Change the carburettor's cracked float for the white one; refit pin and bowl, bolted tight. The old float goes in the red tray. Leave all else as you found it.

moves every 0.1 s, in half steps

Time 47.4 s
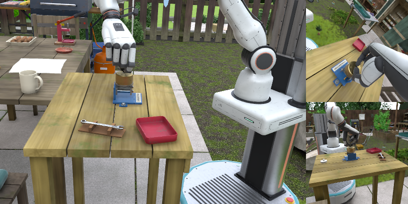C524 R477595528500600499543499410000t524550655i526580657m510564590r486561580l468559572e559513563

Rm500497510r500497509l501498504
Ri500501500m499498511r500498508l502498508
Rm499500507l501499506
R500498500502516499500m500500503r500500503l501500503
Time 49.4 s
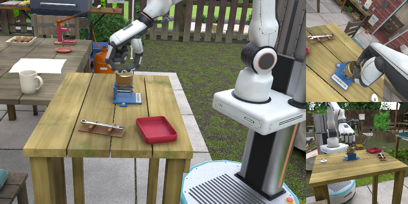C524 R477595530501600499403501477003t524549655i526584657m509562605r486557594l470556585e602494564

R503498501503538501500
R503498501503538501500
R502500499503540501500
R503500501502548499500
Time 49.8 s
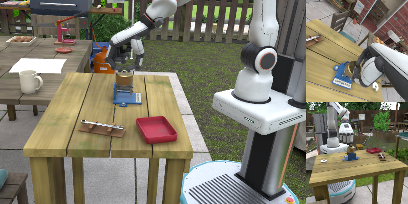C524 R477595530500600500400500503003t524549655i526584657m509562605r486557594l470556585e602494563

R503498501502554499500
R503498501501558502500
R502500499503564501500
R502500499502578499500
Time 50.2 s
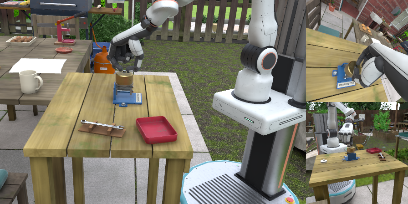C524 R478595530500600499413500548003t524549655i526584657m509562605r486557594l470556585e598495559

R504500498502590499500
R504502498503594496500
R504502498503596496500
R504502498501596497500
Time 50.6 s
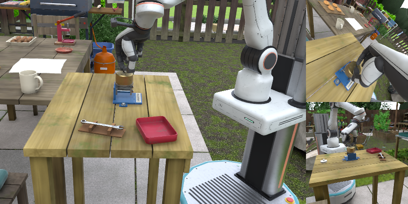C524 R478594530499600500464500593003t524549655i526584657m509562605r486557594l470556585e582501549

R505502497501600497500
R503504496500600496500
R501504497500596496500
R502504499498584496500
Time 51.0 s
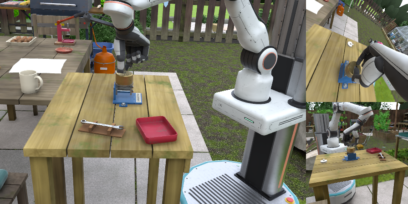C524 R478594529499600501537500593003t524549655i526584657m509562605r486557594l470556585e563514541

R502504499498548496500
hold
hold
R503498501500500500500
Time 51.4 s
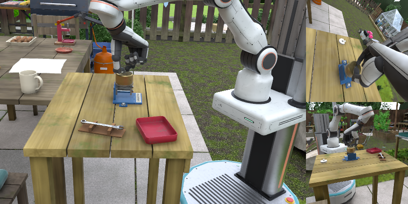C524 R478595529500600500556500583003t524549655i526584657m509562605r486557594l470556585e557519541

hold
hold
R503500501t500504500i500496500
Rt500505500i500495500
Ri500495500
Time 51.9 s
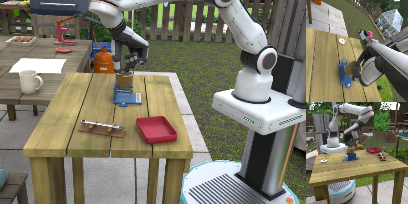C524 R478595529500600500556500583000t524552655i526582657m509562605r486557594l470556585e557519541

Rt501499500i501495500
Ri501494500
Rt500500499i500499499
Rt500503499i500497498m500500499r500500499l500500499
Rt501506497i501496496m500500496r500500496l500500496
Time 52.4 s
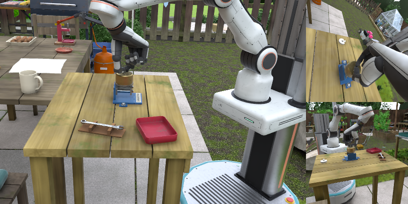C524 R478595529500600500556500583000t524552655i526579657m509562605r486557593l470556584e557519541

Rt501506497i501494496m500499495l501500496
Rm500500495r500500496l501501496
R501498502500488500500m500500495r500500496l501501496
R502498504500452500500m500500495r500501496
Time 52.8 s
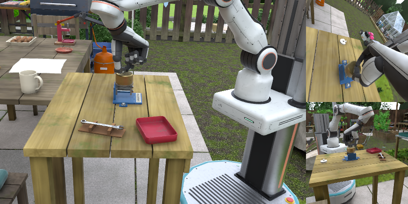C524 R478595529500600500549500587000t524552654i526579657m509562598r486557587l470557579e558519541

R502496504500418500500i501493497m500500496r500501496l501501497
R500496504500404500500m500500496r500501496l500501497
R500496504501402502500m500500496r500501496l500501497
R499496503499402503500m500500496r500501496l500501497
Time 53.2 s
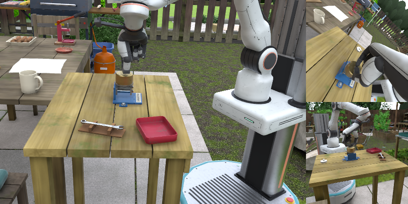C524 R478595530501600501479500598000t524552654i526579657m509562593r486558583l470558575e574506545

R499496503499402503500
R499496503499406503500t501506498m500501497r499502498l500501498
R498496501499406503500
R500496500499410503500m500502498r499502498
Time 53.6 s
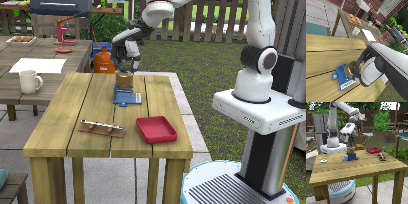C524 R478595530501600500424500566000t524552654i526579657m509562590r486560580l469559573e592497556

R500496500499424503500
R501498502498436501500
R500498500498440501500
R500498500498446501500
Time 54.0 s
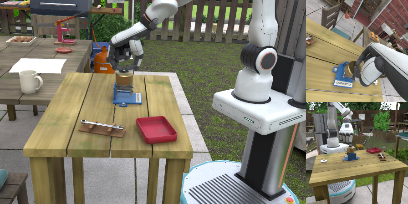C524 R477595530501600501401501513000t524553654i526579658m509564589r486560579l469559572e601494562

R501498502498454501500
R503498501498460501500
R503498501498464501500
R503498501498462501500
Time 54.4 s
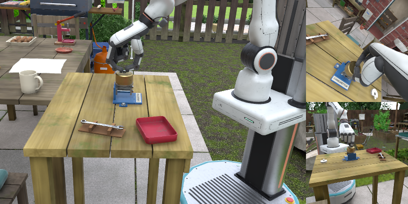C524 R477595530500600501402500482000t524553654i526579658m509564589r486560579l469559572e602494564

R500498500498462501500
R500498500497462499500
R503498501497462499500
R502498499497460499500
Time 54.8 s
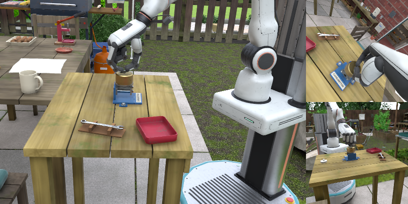C524 R477595530500600501410500457000t524553654i526579658m509564589r486560579l469559572e600494564

R502498499497460499500
R502498499497460499500
R502498499497458499500
R502498499497448499500
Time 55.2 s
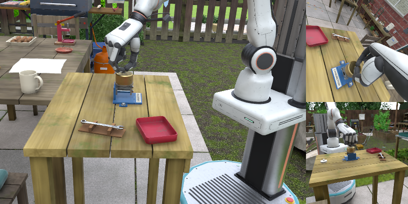C524 R477595529500600501431500428000t524553654i526578657m509564589r486560579l469559572e594496565

R502498499500440500500
R502500499500434500500
R502500499499424498500
R502500499499412498500
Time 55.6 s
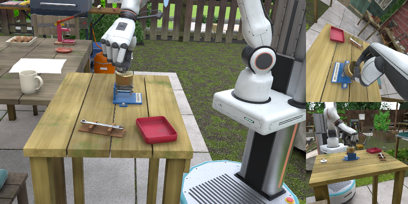C524 R477595529499600501470500405000t524553654i526578657m509564589r486560579l469559572e580500566

R502500499499406498500
R504502498501406497500
R504502498501418497500
R503502501501454497500
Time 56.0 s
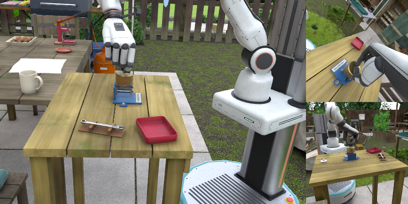C524 R477595528499600499541500409000t524553654i526578657m509564589r486560579l469559572e562511564

hold
hold
R503500501501500497500
Rt500503499i500498499
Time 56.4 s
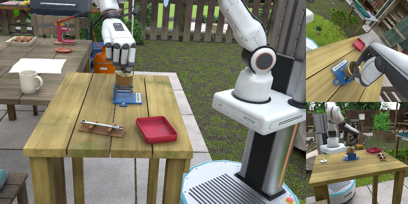C524 R477595528500600500543500410000t524553654i526578657m509564589r486560579l469559572e559513563

Rt500499500i500501500
hold
Rt501498500i500502500
R501500502t500497500i499503500
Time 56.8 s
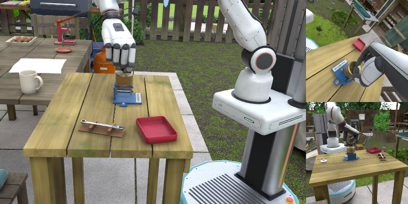C524 R477595528500600500543500410000t525551654i526579657m509564589r486560579l469559572e559513563

Rt500496500i499504500
Rt500498500i500504500m500499502r500499501l500499501
Ri500503500m500499508r500500505l501498505
Rt500501500m500499508r500498505l500498504
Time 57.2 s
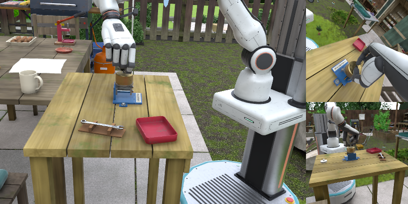C524 R477595528500600500543500410003t524549654i526584657m509563594r486560583l469558575e559513563

R503498501500502500500m499500509r500498509l501498508
R503498501500528500500m499500508r500500506l500499505
R501498502501566502500m500499507r500500505l501500504
R502496504501590502500m500499505r500500503l501500502
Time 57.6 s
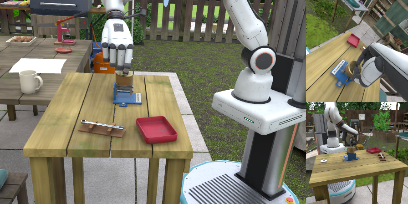C524 R477595528501600501521501402002t524549654i526584657m509562603r486559590l469556581e565508565

R502494504499598503500m500500503r500500503l501499503
R502496504499592503500r500500502l500500502
R502496504499584503500r500499502l501500502
R504496503500574504500
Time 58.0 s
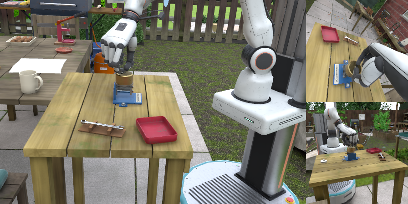C524 R477595529502600500453501412002t524549654i526584657m509562605r486558593l469556584e584499566

R504496503500568504500
R503498501500558504500
R503498501502548504500
R503498501502542504500
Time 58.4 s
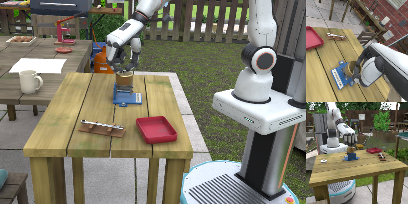C524 R477595530501600500417501444002t524549654i526584657m509562605r486557594l470556585e596495565

R504498500501540502500
R504498500501540502500
R502498499503540501500
R502498499503540501500
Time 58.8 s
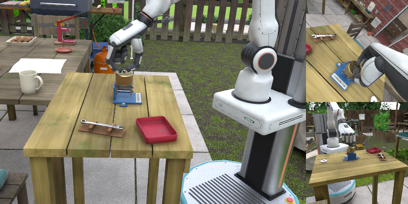C524 R477595530501600500405501467002t524549654i526584657m509562605r486557594l470556585e601494564

R503498501501538502500
R503498501501538502500
R501498502503538501500
R500498500503538501500
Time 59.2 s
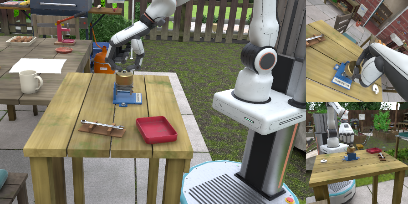C524 R477595530500600499400500500002t524549654i526584657m509562605r486557594l470556585e603494564

R502498499502546499500
R503498501502554499500
R503498501503558501500
R502500499503560501500
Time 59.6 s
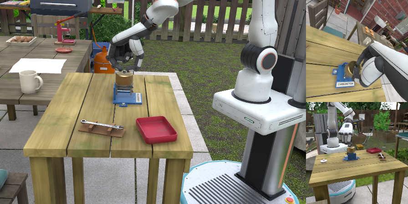C524 R478595530500600499408500539002t524549654i526584657m509562605r486557594l470556585e600495561

R502500499502572499500
R502500499502588499500
R504500498502592499500
R504502498503594496500
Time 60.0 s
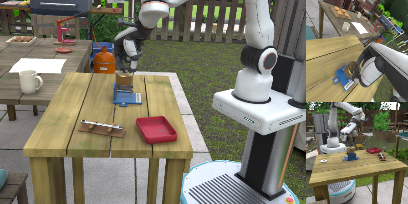C524 R478594530498600499451500587002t524549654i526584657m509562605r486557594l470556585e588498553

R504502498503596496500
R503504496501600497500
R503502496500598496500
R504502498500594496500
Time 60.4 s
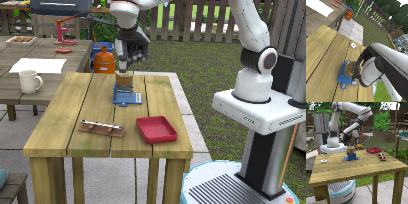C524 R478594529499600500523500597002t524549654i526584657m509562605r486557594l470556585e569510543

R504504498498588496500
R501504497499560498500
R502502499499524498500
R504500500
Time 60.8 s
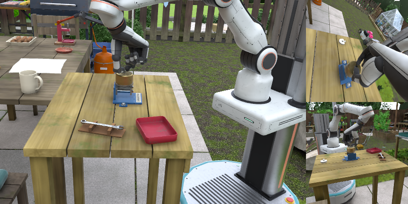C524 R478595529499600501556500583002t524549654i526584657m509562605r486557594l470556585e558519541

R503500501499500498500
hold
hold
Rt500501500i500498500
Rt500505500i500495500
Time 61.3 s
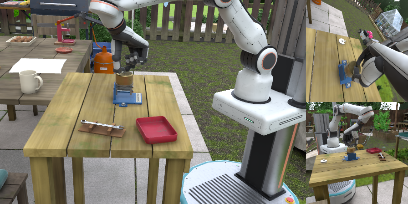C524 R478595529500600500556500583001t524550654i526584657m509562605r486557594l470556585e557519541

Ri500495500
Rt500504500i500495500
Rt500498500i501494500
Ri500498500
Rt500502499i500498498m500500499l500500499
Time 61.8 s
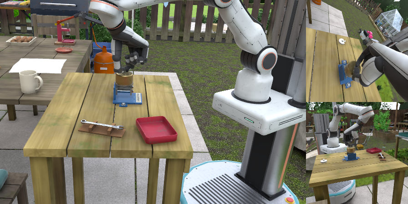C524 R478595529500600500556500583000t524551655i526579658m509562605r486557594l470556585e557519541

Rt501505498i501496497m500500496r500500496l500500497
Rt501506498i501495497m500499495l501500496
R501498502t501506498i501494497m500500495r500500496
R501498502500498500500m500500495r500500496l501501496
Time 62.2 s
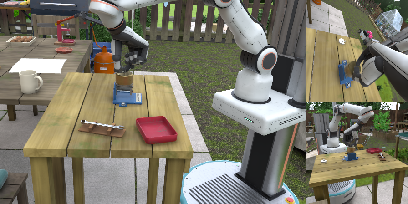C524 R478595529500600500556500583000t525553654i526579657m509561600r486557590l470556581e557519541

R502498504500468500500i501493496m500500496r500500496
R503498505500428500500m500500496r500501496l500501497
R500496504500408500500m500500496r500501496l500501497
R500496504501402502500
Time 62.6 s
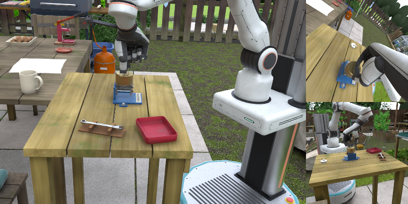C524 R478595529501600500506500600000t524553654i526579657m509562594r486558584l470558576e568511543

R500496504499402503500m500500496r500501496l500501497
R499496503499402503500
R499496503499404503500m500501497r499501497l500501497
R499496503499406503500
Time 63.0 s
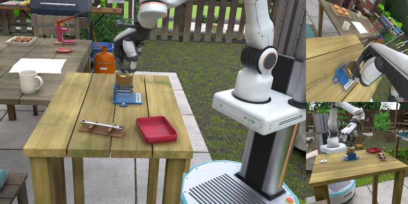C524 R478595530501600500436500577000t524553654i526579657m509562590r486559581l469559573e587499552

R499498503499406503500m500502498r499502498
R498498501499418503500i501495498
R498498501498430501500
R500498500498440501500
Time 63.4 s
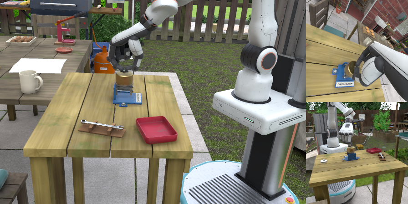C524 R478595530501600501404501528000t524553655i526578657m509564589r486560579l469559572e599495561

R500498500498444501500
R500498500498452501500
R500500500498458501500
R501500502498462501500
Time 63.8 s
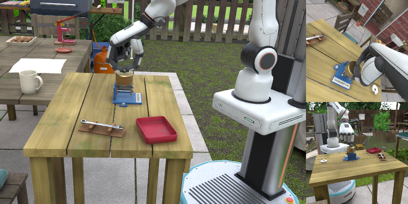C524 R477595530501600501400501491000t524553655i526578657m509564589r486560579l469559572e602494563

R501500502498464501500
R500500500498464501500
R502500499498462501500
R502500499498460501500
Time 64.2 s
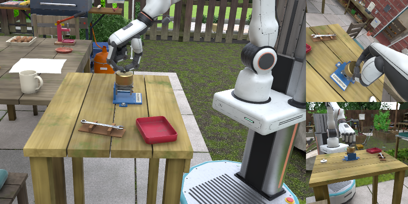C524 R477595530500600501407500463000t524553655i526578657m509564589r486560579l469559572e601494564

R502500499498460501500
R502500499499460498500
R502500499499460498500
R502500499498458501500
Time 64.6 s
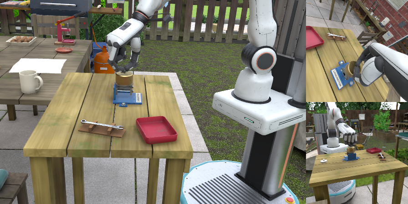C524 R477595529500600501422500437000t524553655i526578657m509564589r486560579l469559572e596495565

R502500499498452501500
R502500499499442498500
R502500499499436498500
R502500499499430498500
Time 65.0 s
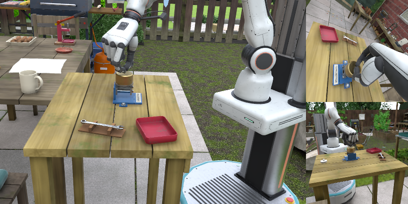C524 R477594529499600500458500409000t524553655i526578657m509564589r486560579l469559572e586498566

R502500499499418498500
R504502498499410498500
R504502498501404497500
R504502498501408497500
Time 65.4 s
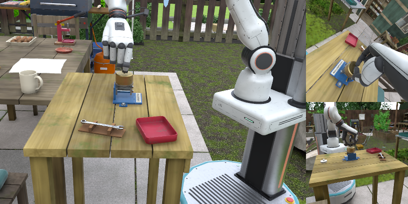C524 R477594528499600500525500403000t524553655i526578657m509564589r486560579l469559572e567507565

R504502500501436497500t502506497r500501500
R503502501
hold
hold
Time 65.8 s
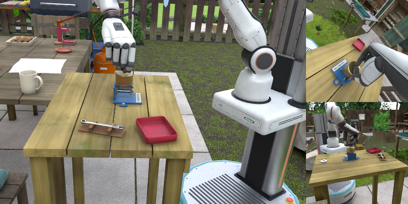C524 R477594528500600499543500410000t524553655i526578657m509564589r486561580l469559572e559512563

R503502501502500499500t501504498i501497499
Rt500501500i500499500
Rt500499500i500501500
Rt500498500i499502500
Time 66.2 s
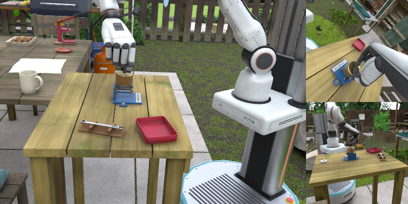C524 R477594528500600500543500410000t524552655i526578657m509564589r486561580l469559572e559513563

Rt500497500i499503500
Rt500497500i499503500
Rt500497500i500503500
Rt500499500i500504500m500498507r500498506l500499502
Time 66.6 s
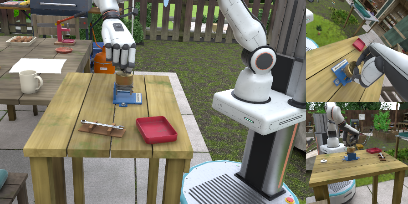C524 R477595528500600500543500410002t524549655i526581657m509564589r486561580l469559572e559513563

Rm500497510r500498505l501497508
Rt500501500m500499512r500496506l501498505
R501498502500514500500m500500509r500499507
R502498504500552500500r500499506l501498504
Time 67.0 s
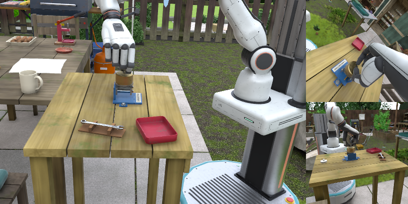C524 R477595528501600500535500406002t524549655i526584657m509562603r486557589l469557578e560512563

R502496504500584500500m499500503r500501505
R502494504499596503500r500500503l501498504
R502496504500598504500m500500501r500500503l501500502
R502496504500588504500m500500501r500500502l500501502
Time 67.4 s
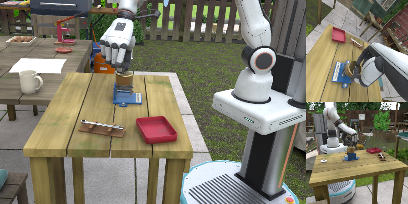C524 R477595529502600501466501406002t524549655i526584657m509562605r486557593l470554583e578501566

R504496503500578504500
R504498503500570504500l500501501
R504498503500562504500
R503496501499550503500
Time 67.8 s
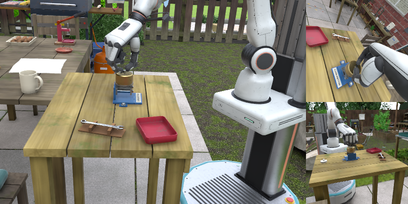C524 R477595529501600500424501435002t524549655i526585657m509561605r486557594l470555584e593496565

R503496501501542502500
R503498501503540501500
R502498499501540502500
R503498501501540502500
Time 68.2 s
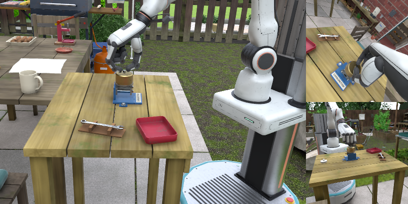C524 R477595530501600499408501461002t524549655i526585657m509561605r486557594l470555584e600495565

R503498501503540501500
R502498499503538501500
R502500499503538501500
R503500501503538501500
